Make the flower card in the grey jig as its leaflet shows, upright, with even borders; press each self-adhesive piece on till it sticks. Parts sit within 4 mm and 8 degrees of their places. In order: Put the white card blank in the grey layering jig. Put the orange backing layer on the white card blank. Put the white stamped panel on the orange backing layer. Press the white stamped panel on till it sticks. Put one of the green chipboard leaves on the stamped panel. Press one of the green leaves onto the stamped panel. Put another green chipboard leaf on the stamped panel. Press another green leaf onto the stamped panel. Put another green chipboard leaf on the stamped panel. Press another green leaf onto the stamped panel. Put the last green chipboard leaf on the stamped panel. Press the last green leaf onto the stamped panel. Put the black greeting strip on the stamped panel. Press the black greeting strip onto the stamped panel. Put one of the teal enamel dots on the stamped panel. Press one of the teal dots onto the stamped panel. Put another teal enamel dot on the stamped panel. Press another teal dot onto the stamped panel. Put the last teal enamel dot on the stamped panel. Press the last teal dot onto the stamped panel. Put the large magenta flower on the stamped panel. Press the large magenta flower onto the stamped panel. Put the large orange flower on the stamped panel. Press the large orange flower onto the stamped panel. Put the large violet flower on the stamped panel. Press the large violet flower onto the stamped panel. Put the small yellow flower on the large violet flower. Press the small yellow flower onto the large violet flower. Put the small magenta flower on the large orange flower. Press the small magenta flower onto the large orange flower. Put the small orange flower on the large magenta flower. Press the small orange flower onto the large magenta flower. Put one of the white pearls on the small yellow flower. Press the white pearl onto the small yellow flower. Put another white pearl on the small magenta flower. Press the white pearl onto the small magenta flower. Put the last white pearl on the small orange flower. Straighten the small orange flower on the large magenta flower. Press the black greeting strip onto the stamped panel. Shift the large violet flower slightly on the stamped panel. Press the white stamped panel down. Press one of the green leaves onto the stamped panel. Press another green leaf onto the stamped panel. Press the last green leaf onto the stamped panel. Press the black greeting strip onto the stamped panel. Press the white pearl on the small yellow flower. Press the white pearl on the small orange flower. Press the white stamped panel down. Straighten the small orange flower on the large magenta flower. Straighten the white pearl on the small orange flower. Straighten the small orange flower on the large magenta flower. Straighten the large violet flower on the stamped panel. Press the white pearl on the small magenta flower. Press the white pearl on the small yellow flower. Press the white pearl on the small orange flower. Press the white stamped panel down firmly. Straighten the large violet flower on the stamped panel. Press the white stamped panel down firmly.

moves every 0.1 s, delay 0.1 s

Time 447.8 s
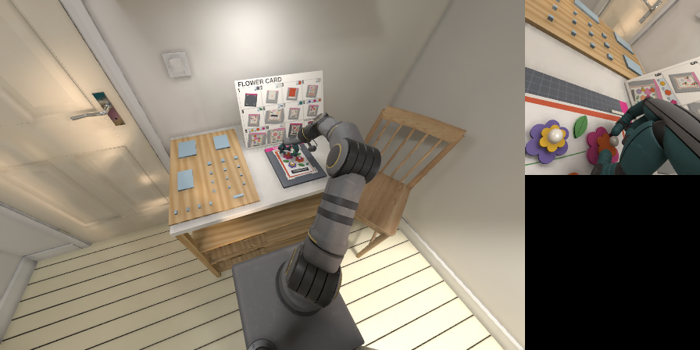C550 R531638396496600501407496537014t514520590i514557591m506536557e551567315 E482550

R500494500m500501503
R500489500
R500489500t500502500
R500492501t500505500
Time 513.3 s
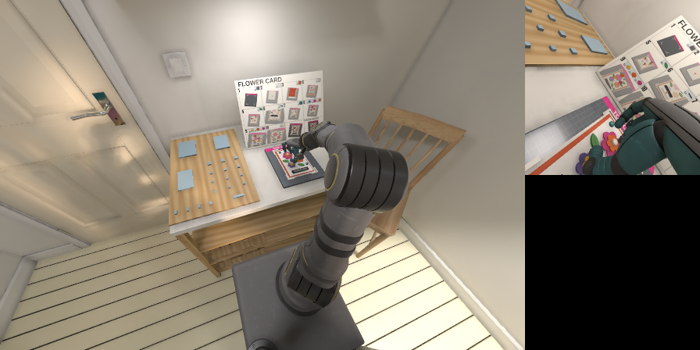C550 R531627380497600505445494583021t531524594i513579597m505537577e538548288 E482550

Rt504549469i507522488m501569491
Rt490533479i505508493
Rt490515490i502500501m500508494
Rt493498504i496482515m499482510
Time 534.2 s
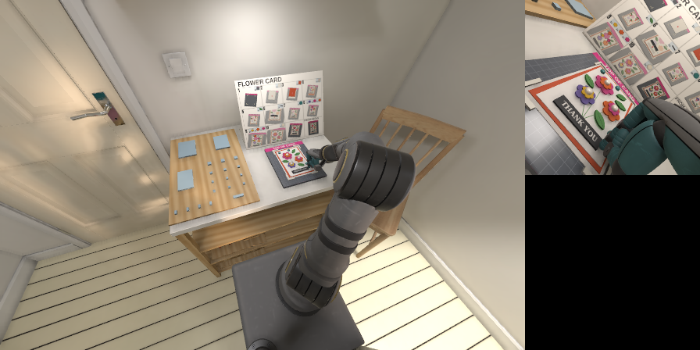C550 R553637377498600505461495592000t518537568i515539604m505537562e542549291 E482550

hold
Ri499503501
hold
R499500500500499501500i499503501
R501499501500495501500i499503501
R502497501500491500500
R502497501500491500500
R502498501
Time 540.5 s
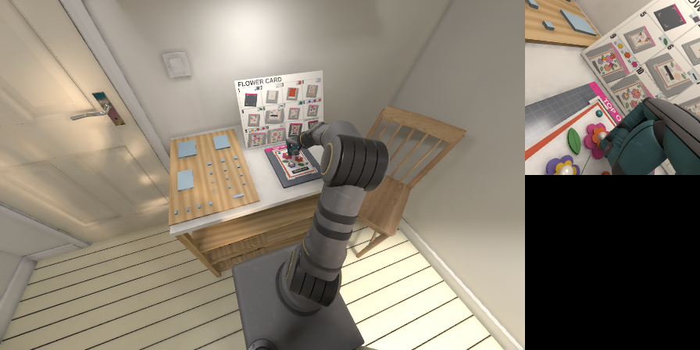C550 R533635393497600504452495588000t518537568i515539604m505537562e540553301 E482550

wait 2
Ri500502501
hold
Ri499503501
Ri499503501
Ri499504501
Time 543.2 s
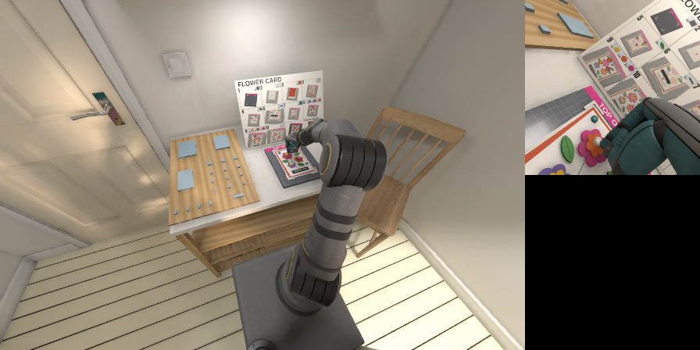C550 R532632395497600505452495588000t518537568i514541605m505537562e540553301 E482550

R499506502
R500507501
hold
hold
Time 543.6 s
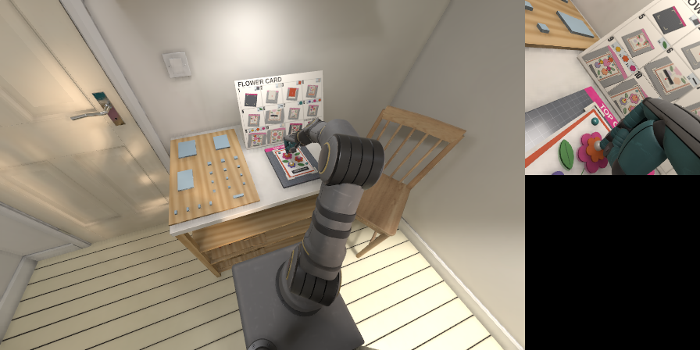C550 R531634396497600505452494588000t518537568i514540605m505537562e540554302 E482550

R500504500
hold
hold
hold
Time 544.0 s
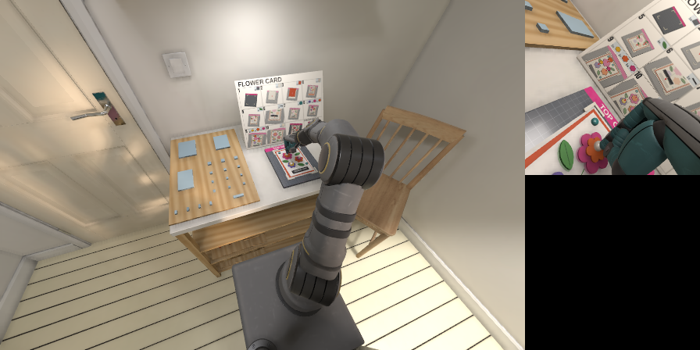C550 R529633398497600505452494588000t518537568i515540604m505537562e538553305 E482550

hold
R500502500
R500500500
R500498500
R500497500
R500496500i500501500
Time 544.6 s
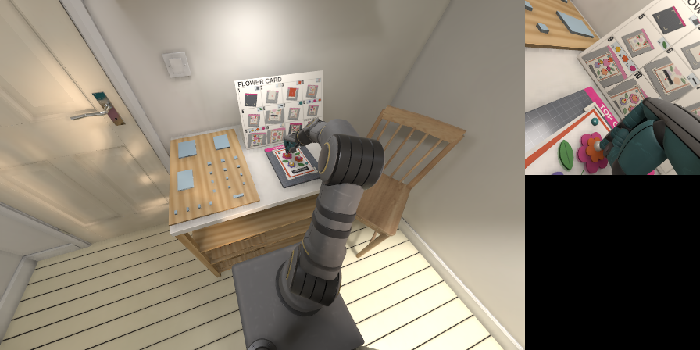C550 R531633396497600505452494588000t518537568i514540605m505537562e540554302 E482550

hold
hold
Ri500499500
Ri500498500
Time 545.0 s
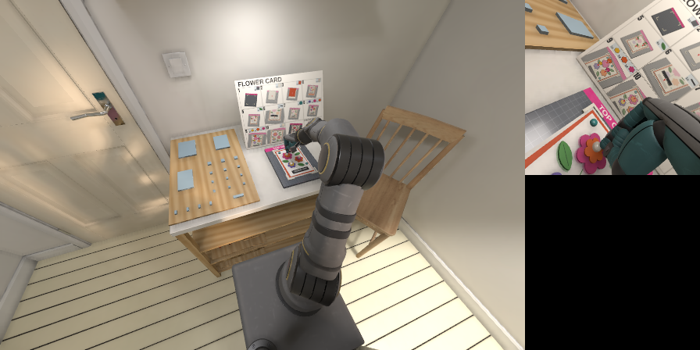C550 R531632396497600505452495588000t518537568i515540604m505537562e539554302 E482550

Ri500499500
hold
Ri500501500
R502499498
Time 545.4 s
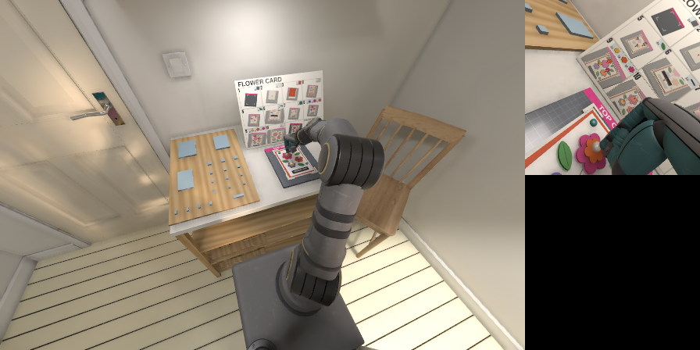C550 R531632396497600505452495588000t518537568i514540604m505537562e539554302 E482550

R509499489
R517500479
R518507477i500501500
R514513482
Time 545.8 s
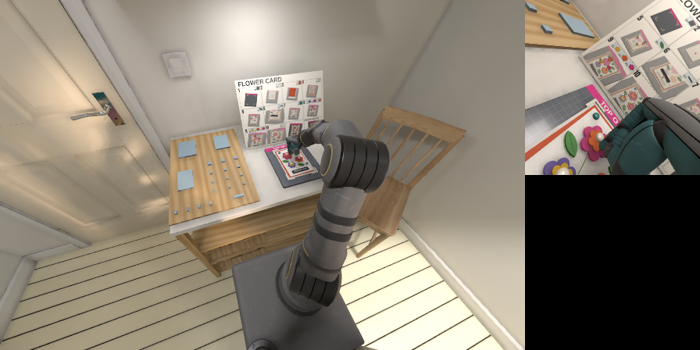C550 R534632392497600505452494588000t518536568i515538604m505537562e540552299 E482550

R508515490i499502501
R505513495
R502511498i499504501
R501509500i500501500
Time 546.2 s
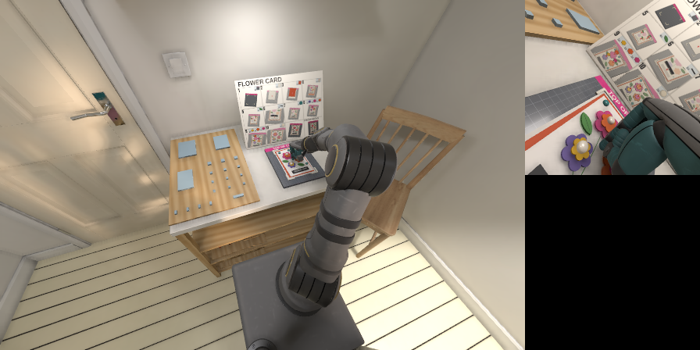C550 R537637388497600505452494588000t518536568i515539604m505537562e541552298 E482550

Ri500501500
R500506500
Ri499505502
hold
hold
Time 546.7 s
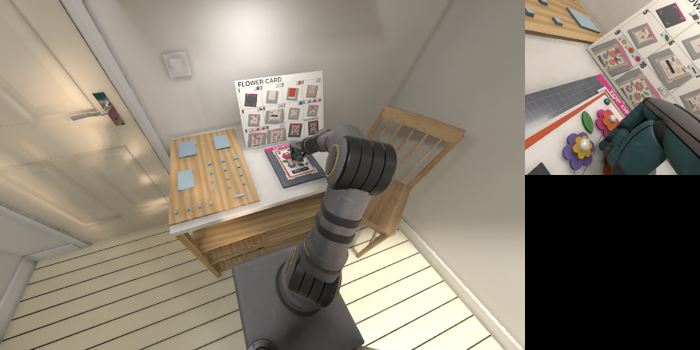C550 R535636391497600505452494588000t518536568i515538604m505537562e540551301 E482550

Ri499503501
Ri499503501
Ri499504501
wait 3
Ri499504501
hold
hold
R500503500
R500501500
R500498500
R500496501
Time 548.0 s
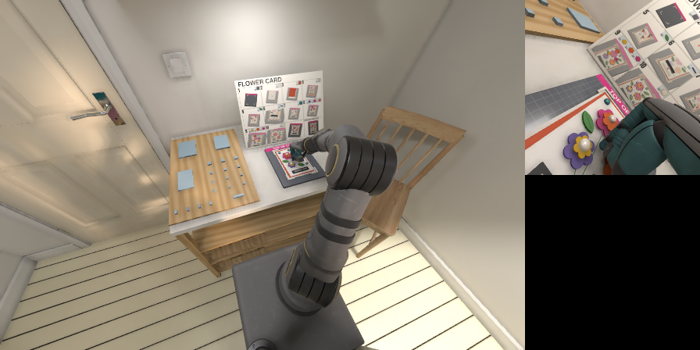C550 R535636391497600505452494588000t518536568i515538604m505537562e540551301 E482550

R500496501i499504501
R500496501i500502501
Ri500501500
Ri500502501
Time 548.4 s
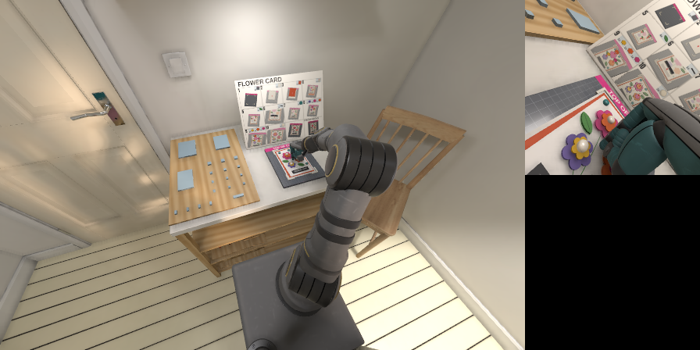C550 R537636388497600505452495588000t518536568i515539604m505537562e541552298 E482550

Ri500501500
R500500500
R500499500i500499500
R500492500
R499486502
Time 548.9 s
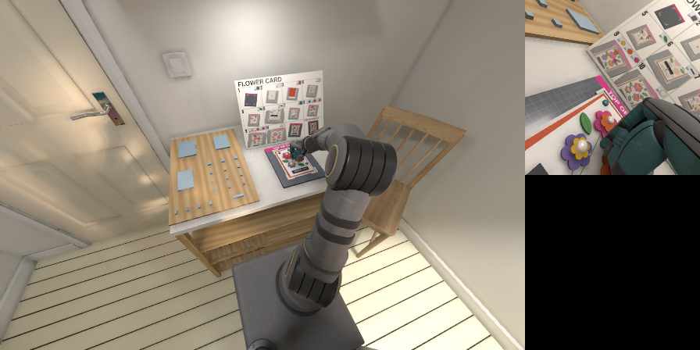C550 R537636388497600505452495588000t518537568i515541604m505537562e541552298 E482550

R493487511
R486492521
R480497530
R479500532
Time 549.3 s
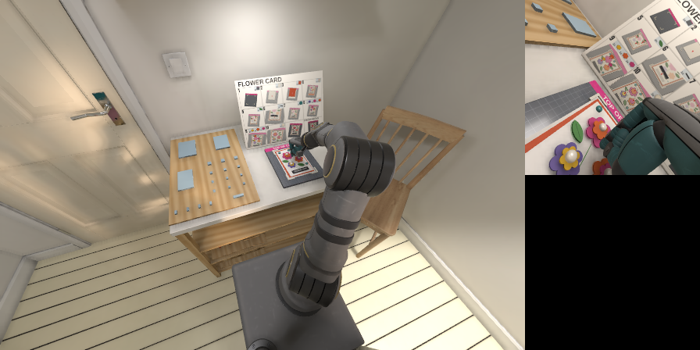C550 R536632390497600505452495588000t518537568i515540605m505537562e540552298 E482550

R484505524
R491509513
R496509505
R499505500
